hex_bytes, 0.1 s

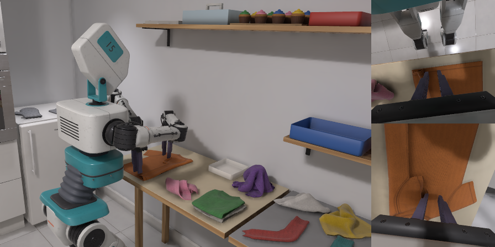R -87 704 1731, -4 98 18, -71 -15 68, 32. L -226 704 1500, 6 100 -6, -71 9 70, 28. Base. Camera 1514, 1 28 96, 100 -4 0

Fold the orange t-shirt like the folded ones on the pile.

80980C7E57E57FF802BA27F385E7ED7B17FF7FCC25800800800
